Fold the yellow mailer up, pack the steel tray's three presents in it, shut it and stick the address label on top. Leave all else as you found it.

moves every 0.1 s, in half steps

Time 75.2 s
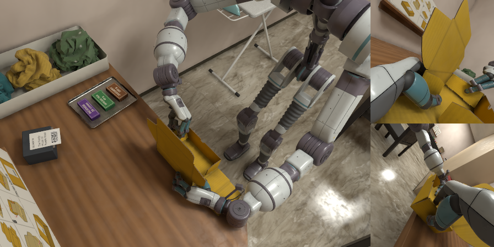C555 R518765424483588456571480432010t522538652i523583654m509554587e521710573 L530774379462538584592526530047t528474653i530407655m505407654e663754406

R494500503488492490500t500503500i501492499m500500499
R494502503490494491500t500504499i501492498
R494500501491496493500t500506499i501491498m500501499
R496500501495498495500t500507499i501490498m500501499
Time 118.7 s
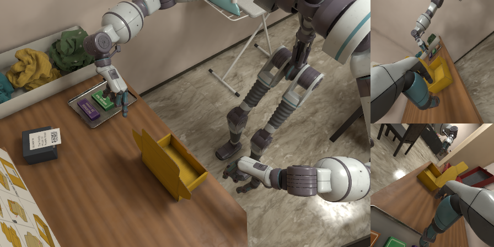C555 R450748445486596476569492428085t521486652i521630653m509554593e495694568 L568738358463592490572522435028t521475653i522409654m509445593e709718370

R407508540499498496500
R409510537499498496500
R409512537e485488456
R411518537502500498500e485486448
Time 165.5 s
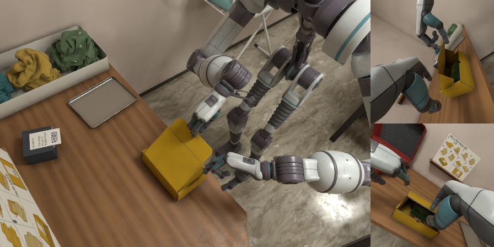C555 R537729404482597484427476436009t522537653i523579655m509554593e546752519 L552738360444581479579543457045t521487653i522397655m509446593e712718371

L459476470533482490500
Ri500499500 L457480475531482489500
L459488487529480489500
L459494499528480487500
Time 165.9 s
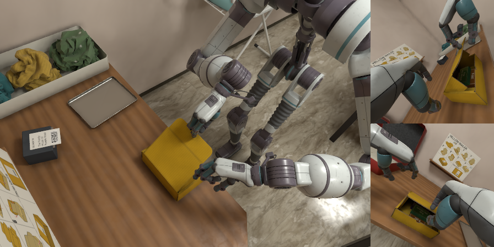C555 R537729404482597484427476436009t522537653i523578655m509554593e546752519 L543734355453588493587544478045t521487653i522397655m509446593e699722369

L461502511526478488500
L460506515524476486500
L461510521524476486500
L461508521526476486500
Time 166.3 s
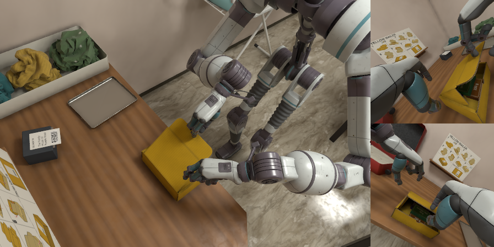C555 R537729404482597484427476436009t522537653i523578655m509554593e546752519 L535735359463593504593537502045t521487653i522397655m509446593e686727370

L461510523526476486500
R500504502 L461510521524476486500
R508518509498500502500 L461512521524476486500
R514536514496500503500 L463512520524476486500
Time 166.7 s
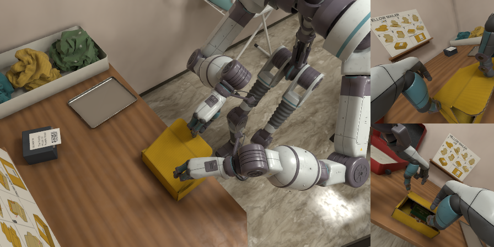C555 R538730404481597484427475436009t522537653i523578655m509554593e546752521 L527738364472595516594524524045t521487653i522397655m509446593e673732373

R519546519497500505500 L463510520524476486500
R521548519497500505500i499499500 L463512520524476486500
R521548517497500505500e516512550 L461512521524476486500
R519548517495500505500e512510551 L461514521526478486500
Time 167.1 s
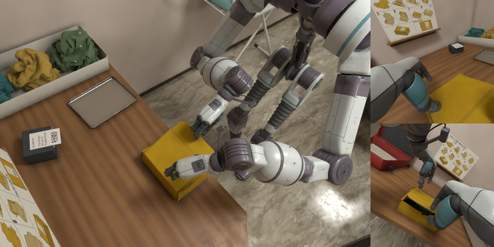C555 R542739408478596482428472437009t522537653i523579655m509554593e551756531 L520740368477593528590510542045t521487653i522397655m509446593e661735377

R514548514495500505500e514510548 L461512521526478486500
R512552512495500505500e516510548 L463514520524476486500
R510550509495500505500e516506546 L463516520524476486500
R509552507495500505500e515504544 L467524522522478486500
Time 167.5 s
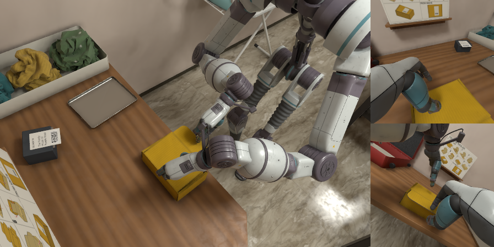C555 R545750410474594478429466439009t522537653i523579655m509554593e554758541 L511743374481588544581488558045t521487653i522397655m509446593e648737381

R509552507495500505500 L477540518517482491500
R507548507495500505500 L488556514508488497500
R507532505497498505500 L500556512500494502500
R502514502i500498499 L508544509493498507500
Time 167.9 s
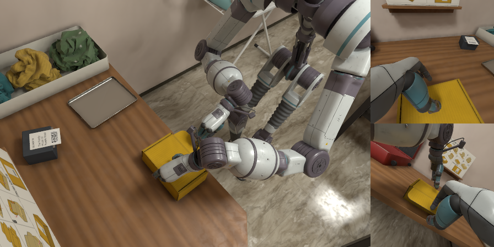C555 R546759412470592474430461440009t522537653i523579655m509554593e557759549 L508753378480585549574480564045t521487653i522397655m509446593e646740387

R500522500493500507500 L511536506490500512500
R500536498488500514500 L509528507490500512500
R500546500488500514500e510502537 L505518505493500507500
R498548500490500512500i500496499e507502531 Lt497502500
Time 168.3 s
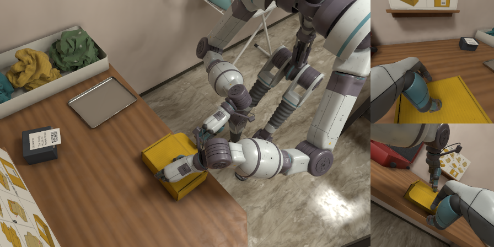C555 R546763411464588469434452443009t522538653i523580655m509554593e559759554 L510756378474586544575489565043t524485653i522397655m509446593e652743389

R494548499490500512500i500496499e509502527 Lt496503500
R493548495490500512500e510502523 L497518505500500500500t494504500
R488540490486500514500 L496514503510500488500
R482526487485500519500i499503501 L492508499522500474500t493504500
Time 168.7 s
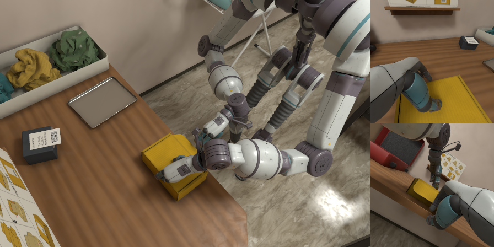C555 R545773411455580461439440448006t522537653i524573653m509554593e561759559 L510757378478585548575483564043t524485653i522397655m509446593e650743388

R482504487490500512500i499504501 L487500496527500467500t493506500
R486482490i499505501 L488490492529500467500t497502500
R488468490i499506502 L490490491529500465500t502499500
R488464490502500498500i498508502 L492492491529500465500
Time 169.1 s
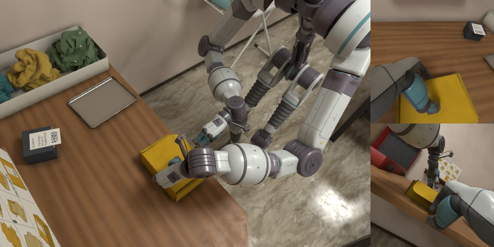C555 R543772409450576457443434451006t522537653i524572653m509554593e562759559 L508756378495577563568456559050t518489653i522392655m509446593e634735384

R484462488503500495500i498509502e480494479 L491494493530502463500i499506500
R481464485505500493500i498510502e477494473 L491498493530502463500t501499500i499508500
R479466483507502493500i498510502e479496471 L491500493527500467500i499509500
R481468485509500492500 L495500495520500474500i500510500
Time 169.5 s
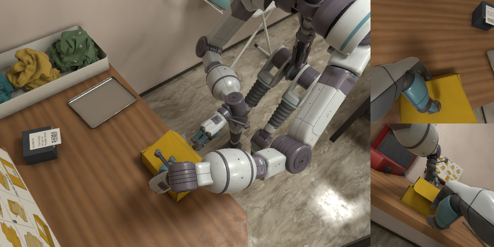C555 R540764407453579460440438448008t522538653i523578655m509554593e558758555 L507754376515559579552427545047t521488653i521394654m509446593e619725382

R479468483509500490500i499507501 L498498500512500486500
R479472481509500490500 L502498502i500508500
R474476478507502491500i499504500 L502498502
R472482476507502493500
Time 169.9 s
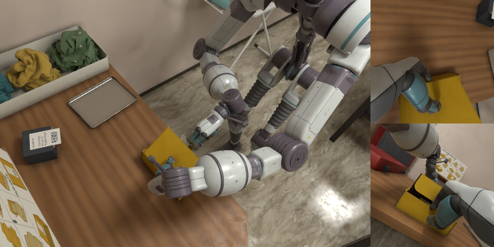C555 R537759403458584464437445445010t522538653i523581656m509554593e554758548 L507754376518554582547422541046t521488653i521397654m509446593e615722382

R472490476505500493500i499502500
R472496478505500493500e477492473
R479500483510500488500i499501500e478492467 L503498506495502505500
R486500490515500481500e482492463 L505498507488502512500
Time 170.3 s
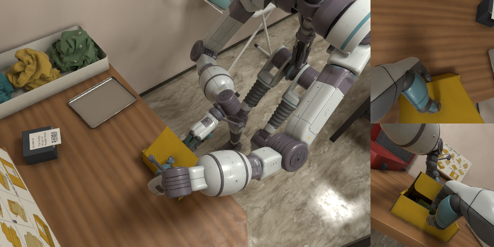C555 R532759399464588468434452443010t522537653i523581655m509554593e551756542 L507754376518556581548423542045t521488653i521398654m509446593e616723382

R498496498513500484500e489494471 L507500507488500514500
R503492504i499500500 L507500505490500512500i500504500
R505494503500500502500 L505504505491500510500
R503496504493500509500 L505504505493500509500i501501500
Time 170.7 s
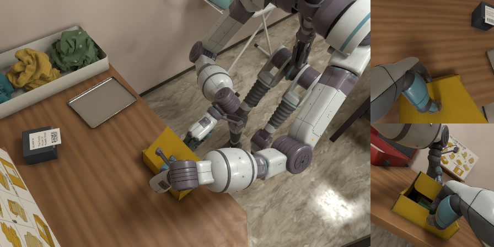C555 R532758400469591473431459440009t522537653i523580655m509554592e550756540 L507754377513563577555431548044t522488653i521401654m509446593e621726382

R505494505485500517500m499501501 L505506505492500512500i501500500
R509490507481500521500i499500500 L505504505492500512500i500499500
R507492505487500516500 Lt498498500i500498500
L503504504496500503500i500497500
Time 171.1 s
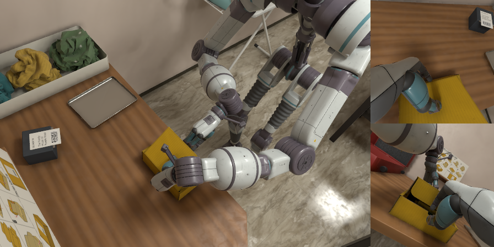C555 R534757401458583464437445445008t522537653i523577655m508555593e553757546 L508754377509567574559437550044t522487653i522400654m509446593e625729383

L500504502
Li500498500
Ri499504500 Lt498499500
Ri499504501
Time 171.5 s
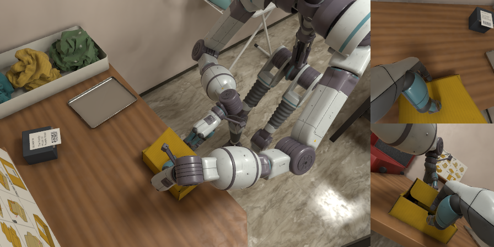C555 R533757401458583463437444446008t522537653i524576654m508555593e553757546 L508754377509567573559437551045t522487653i522397654m509446593e625729383

R500500500498500500500i499505501 L500502502497500505500
R502502502497500505500e497498507 L502504502491500510500t498499500
R505502505495500507500i499505501 L507506503486500514500t498499500
R505502505495500507500 L507506505485500517500
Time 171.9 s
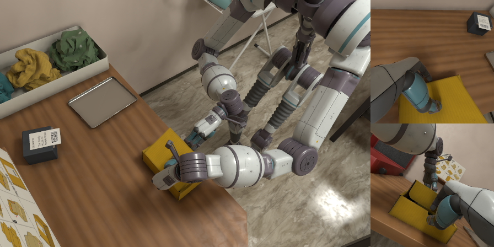C555 R534757401455581462439441447008t522537653i523577655m508555593e553757548 L508754377505571570562443554046t522488653i522397654m509446593e629731383

R507502505495500507500i499505501 L507508507487500518500t497498500
R505504503493500507500 L505508505487500516500
R505504503495500505500 L507510505485500517500
R507500507i499506501 L505508505483500519500
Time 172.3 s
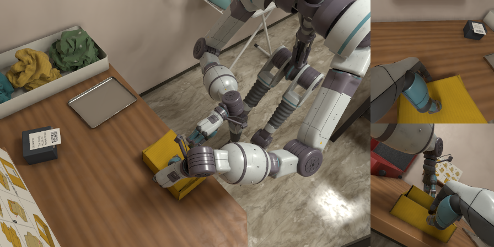C555 R536757403452577458442436449008t522537653i524577655m508555593e555758550 L509755378495579562568458559046t522488653i522397654m509446593e636735384

R512498512 L507512507482500523500
R517494515 L507512505480500526500t497498500
R521492519 L507514505478500524500t497497500
R526490524i500500499e509502517 L505510505480500524500
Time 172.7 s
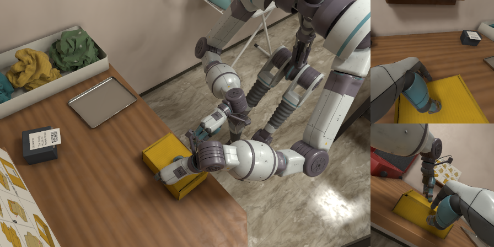C555 R540756406452577458442436449011t522537653i523582656m508555593e557758553 L509758379482585550574478564046t521488653i522397654m509446593e646741387

R526490522i501497499e507500515 L505508503483500521500t497497500
R514494512i501497499 L504506501487500516500
R505500503i500498500 L502508502490500512500
hold
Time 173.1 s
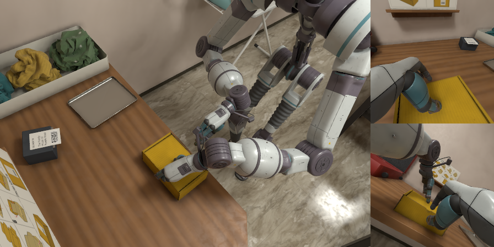C555 R543755409452577458442436450009t522537653i524579655m508555593e558758555 L510757379474586544575490565046t523488653i522397654m509446593e652744390

hold
Lt495497499
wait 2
Lt496496500
R497500496
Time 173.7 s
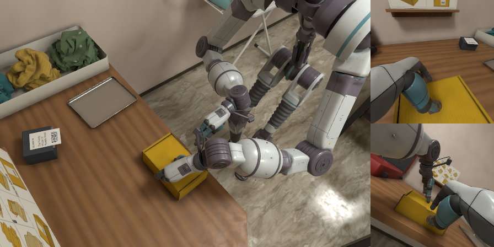C555 R543755409452577458442436449009t522537653i523579655m508555593e558758555 L510757379474586544575489565046t523488653i522397654m509446593e652744390

hold
R498500498
hold
hold
R464490526502502502500t500498500i500502500 L492470491
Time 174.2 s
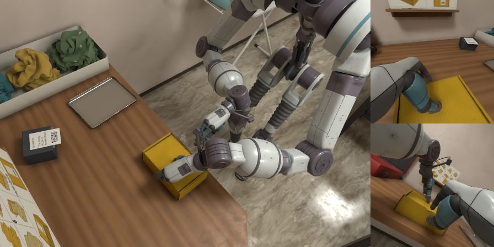C555 R542755409452577458442436449009t522537653i523579655m508555593e558758555 L510757379474586544575489565046t522487653i522397654m509446593e652744390

R428482553506504501500t500495500i499505500e455474546 L487430482496502503500t497496501
R408476566508506501500t500492500i499508500e440462557 L492412479495510505500t500499501
R410478568508506501500t500490500i499510500e443458558 L509434482494520503500t502502500
R414478567508506501500t500490500i499510500e447456558 L515462483492528503500
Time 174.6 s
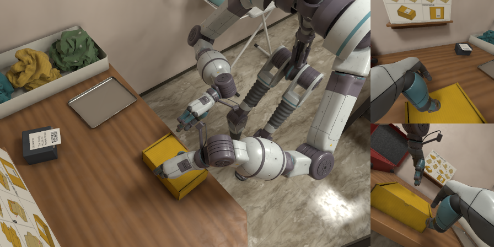C555 R523750423450579464440438448023t521528653i523588655m508555593e548751566 L510742374477587543581493558044t521486653i522397654m509446593e649739383

R415478563508506501500e449454557 L513484484492534503500
R413480561508506501500e452452555 L512500486494536503500
R408480556508508501500e455450548 L510498488494536503500t500501500
R401486537505510503500e461458531 L509500490492536501500
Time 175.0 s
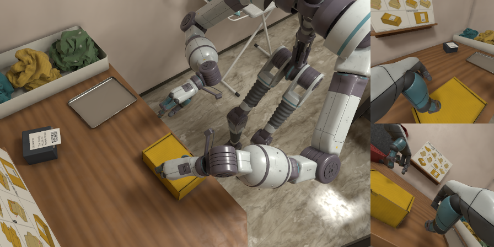C555 R504746436448580471438441448031t521523653i522593655m508555593e537741578 L513741372486589543594498534045t521487653i522397654m509446593e650733377

R394492511499510506500e469472509 L508498488492536503500
R393502489495510507500e478490488 L510502488492536503500
R394506475493512507500e485502470 L510500488492536503500
R395506469491512508500e487506460 L510498488492536501500
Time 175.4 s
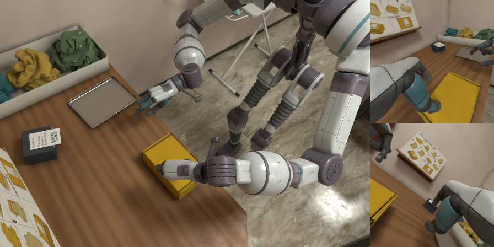C555 R481746433442577473437437455031t521523653i522593655m508555593e531737577 L515741369495592540600501508045t521487653i522397654m509446593e648728373

R395506469491510508500e489508457 L511500490494536501500
R395508469491510508500e488508455 L511500490494536503500
R395508469489512510500e489508449 L511500490492536503500
R395506467489512510500e489506445 L511496490492536501500
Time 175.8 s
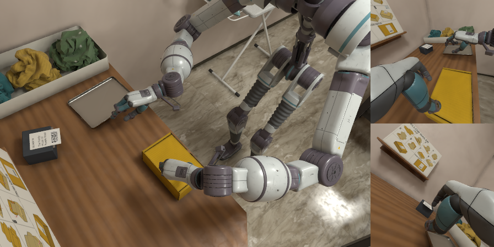C555 R458747427435571473438430465031t521523653i522593655m508555593e528739567 L518741367504594535598503481046t521487653i522397654m509446593e645724370

R397508466491510508500e490506441 L511500490492536501500
R397506466491510508500e489506437 L511500490492536501500
R397508468489510508500e489504435 L511500492492536501500
R397508468491510508500e489500431 L511500492494536501500
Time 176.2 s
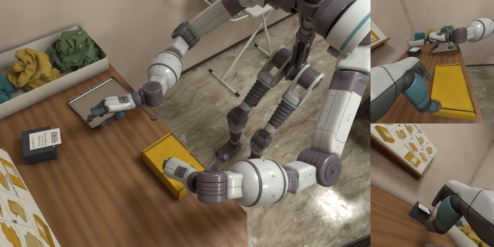C555 R435748420430566474439425474031t521523653i522593655m508555593e526739554 L520741365511596527589503455046t521487653i522397654m509446593e640719367

R401510468491510508500e486496429 L511498490492536503500
R414518470493508507500 L511498490492534503500
R427528476 L511500492492534501500
R438530478 L511498492492536501500
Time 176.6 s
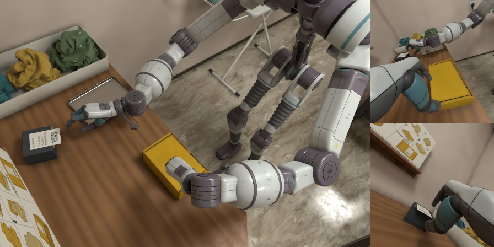C555 R417752415426563475440422480031t521523653i522593655m508555593e523738540 L523741362514597518575502434046t521487653i522397654m509446593e635715365

R446530481 L511498492492534501500
R469522487 L507500495496522501500
R491510493
hold
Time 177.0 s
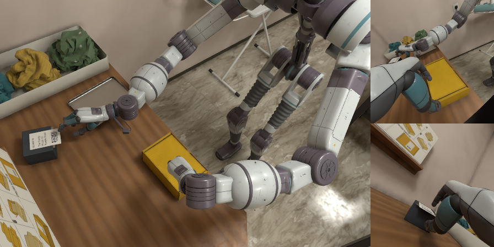C555 R411756413426563475440422480031t521523653i522593655m508555593e522737534 L524741361515598514565501424046t521487653i522397654m509446593e632712365

hold
hold
hold
R502502500
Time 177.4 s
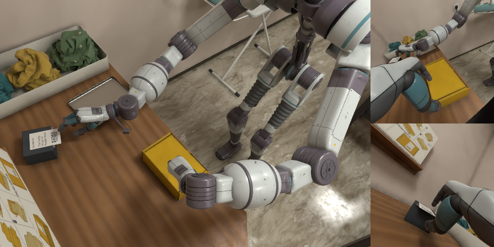C555 R411756413426563475441422480031t521523653i522593655m508555593e522737534 L524741361516598514565500424046t521487653i522397654m509446593e632712365

hold
hold
hold
R481506493t500504500i500496500e491490485
R463510484t500506500i500494500e485484468
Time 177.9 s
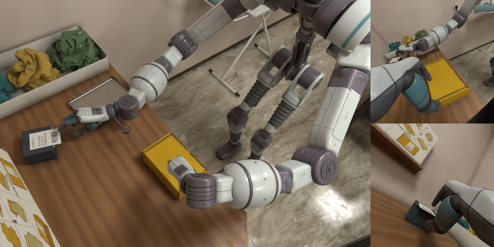C555 R410757412426563475441422480030t521524653i522592655m508555593e521736533 L524741362516598514565500424046t521487653i522397654m509446593e632712365

R452508480e483480458
R455510483t500504500i500494500e485482460
R459502487t500503500i501494500e486482466
R470500491t500503500i501494500e489484473
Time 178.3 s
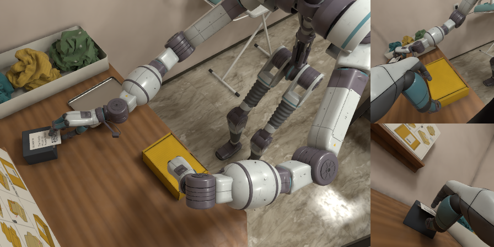C555 R400758409426563475441422480020t522530653i523585655m508555593e518732525 L524741361516598514565500424046t521487653i522397654m509446593e632712365

R485498494t500504500i501494500
R496494499t500504500i500494500
R504496501t500504500i500494500
R504494501t499504500i500494500
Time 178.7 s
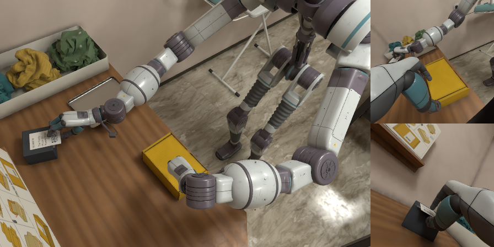C555 R398757408426563475441422480012t522534653i523578655m508555593e517731523 L524741361516598514565500424046t521487653i522397654m509446593e632712365

R504494501t500504500i501494500
R504496501t500504500i501494500
R504496501t500504500i501494500
R502492502t500505500i501494500
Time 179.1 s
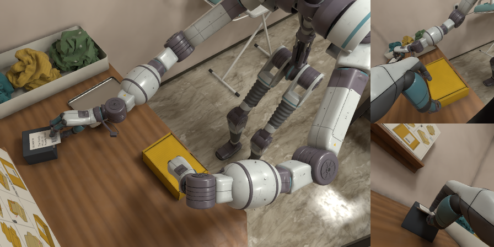C555 R399756408426563475441422480003t522539653i524570655m508555593e517731524 L524741361516598514565500424046t521487653i522397654m509446593e632712365

R502494502t500505500i501494500
R504494501t500505500
R504496501t500505500
R502496502t500505500
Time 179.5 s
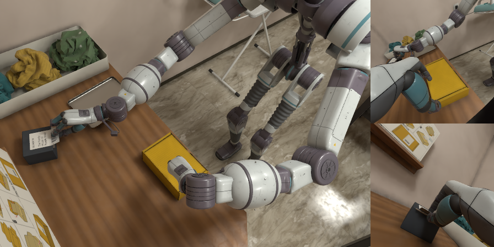C555 R400755409426563475441422480000t522545653i525565655m508555593e517732525 L524741361516598514565500424046t521487653i522397654m509446593e632712365

Rt500505500
Rt500506500
Rt500505498i501494498m501499499
R500500500t501509496i502488496m501499496
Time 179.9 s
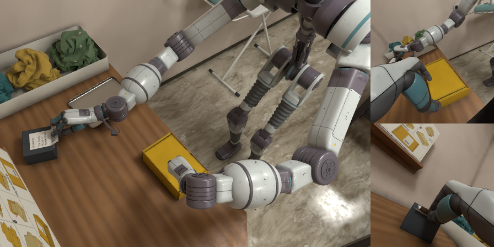C555 R400754409426563475441422480000t522548654i525567656m508555593e517732525 L524741361516598514565500424046t521487653i522397654m509446593e632712365

Rt501513495i502483494
Rt501514495m500500496
R502490500m500500496 Lt500496500i500504500
R500474500m500500496 Lt500493500i500507500
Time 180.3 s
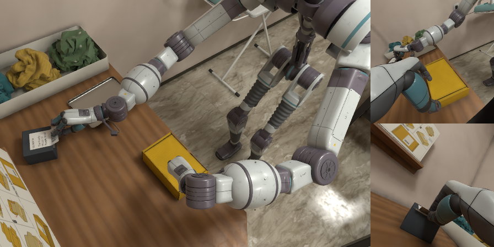C555 R400754409426563475441422480000t522548653i525564655m509554588e517732525 L524741361516598514565500424045t521487653i522397654m509446593e632712365

R502456502m500500496 Lt500490500i500510500
R509440505i502487495m500500496 Lt500489500i500510500
R522432509m500500496e489492530 Lt500490500i501511500
R538428512m500500496e490494540 Lt500491500i501511500
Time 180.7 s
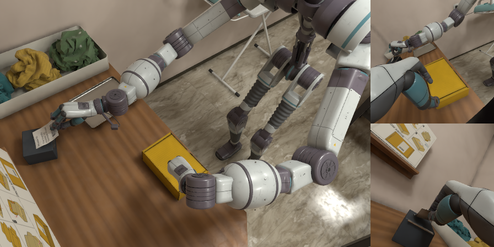C555 R402742409426563475441422480000t521549653i525564655m509554582e515730529 L524741361516598514565500424025t521474653i522411655m509446593e632712365

R560434516e498504547 Lt500491500i500504500
R582446515498498500500m500501498e508514549 Lt500497500i500504500
R599466508498496502500e518520548 Lt500497500i500503500
R607482494499492504500e526524536
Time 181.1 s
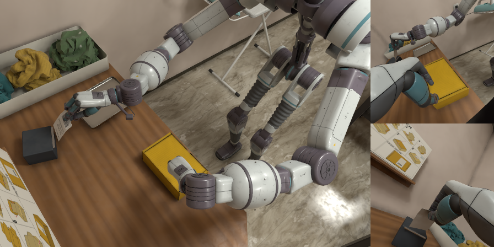C555 R418730412426562473442422479000t521549653i525564655m509555579e517732540 L524741361516598514565500424015t521467653i523418655m509446593e632712365

R609496484497490505500e531528527 Lt501490498i501509498m500500498
R610504478497488505500e532530521 Lt500498500i500501500m499500500
R610506478497488505500e531528517 Lt501495499i501504499m499500500
R610504478497488505500e533528513 Lt500503501i500497501m500500501
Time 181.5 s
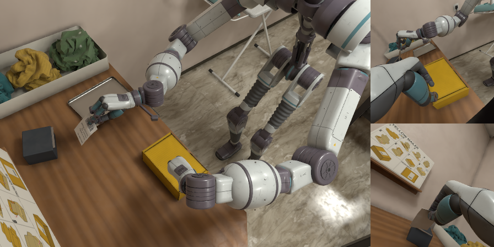C555 R442730408427559466446419476000t521549653i525564655m509555579e523738545 L524741361516598514565500424008t522462653i524422654m508446592e632712365

R610502478497488505500e532526511
R610506478499488506500e534526509 Li499497501
R608504478497488507500e534526507
R610504478497488505500e533524503
